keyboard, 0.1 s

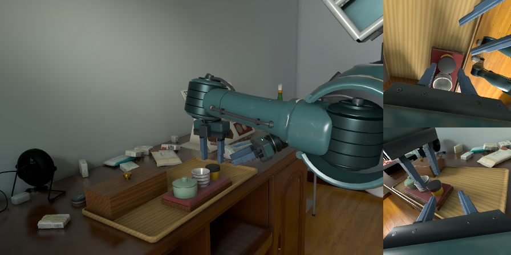R 130 359 1071, -93 36 -3, -1 5 100, 54. L 52 337 1030, 0 100 0, 77 0 -64, 52. Base. Camera 438, -1 22 97, 100 4 0

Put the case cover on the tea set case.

R> d6 r3 w6 e3 l2 L> a1 r7 s1 q2 x6
